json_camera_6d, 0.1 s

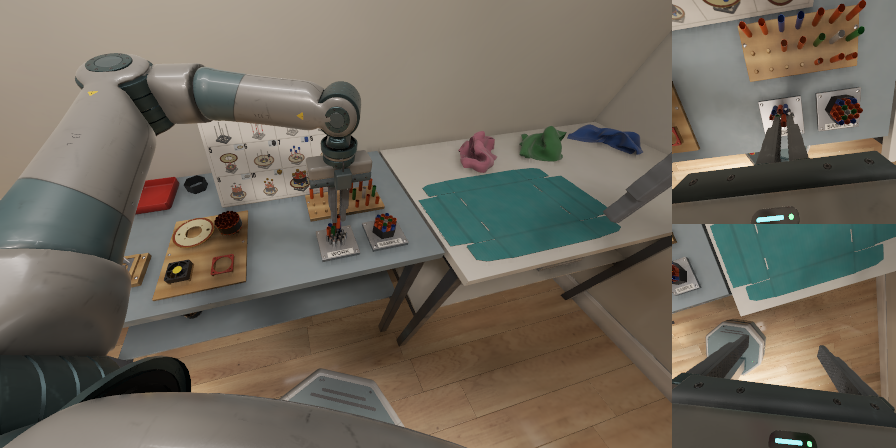R 499 -9 334, 0 66 75, 98 14 -12, 128. L 6 -21 571, 0 66 75, 97 -18 15, 11. Base. Head 11 49. Camera 512, 0 -66 -75
{"right": {"position": [0.499, -0.009, 0.334], "rotation": [0.187, -0.739, 0.647, 0.982, 0.141, -0.123], "gripper": 0.128}, "left": {"position": [0.006, -0.021, 0.571], "rotation": [-0.234, -0.731, 0.641, 0.972, -0.176, 0.154], "gripper": 0.011}, "base": [0.000, 0.000, 0.000], "head": [0.189, 0.851]}

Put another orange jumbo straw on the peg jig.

{"right": {"position": [0.499, -0.009, 0.334], "rotation": [0.187, -0.740, 0.646, 0.982, 0.141, -0.123], "gripper": 0.128}, "left": {"position": [0.006, -0.012, 0.583], "rotation": [-0.233, -0.731, 0.641, 0.972, -0.176, 0.154], "gripper": 0.008}, "base": [0.000, 0.000, 0.000], "head": [0.188, 0.851]}
